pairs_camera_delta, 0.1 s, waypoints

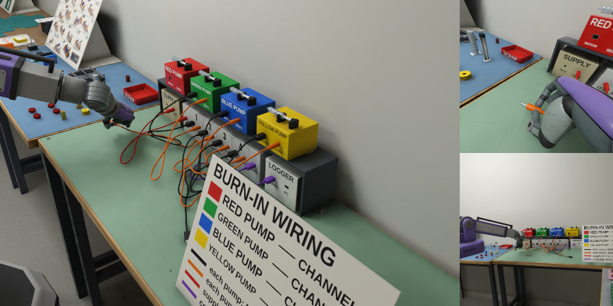R -379 -89 1514, -33 63 70, 64 -39 65, 0, tips 18 37 104, 19 58 104, 7 33 71, -8 29 64, -17 31 57. Base. Camera 1530, -1 -86 -51

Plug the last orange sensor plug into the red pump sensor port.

position x=+4 y=-18 z=-7 rotation rx=+0.7 ry=+5.1 rz=+3.8 thumb thumb_x=+1 thumb_y=+4 thumb_z=-3 index index_x=+1 index_y=-5 index_z=-2 middle middle_x=+0 middle_y=+0 middle_z=+0 ring ring_x=+0 ring_y=+0 ring_z=-1 little little_x=+1 little_y=+0 little_z=+2 | base forward=+0 left=+0 turn_left=+0.0
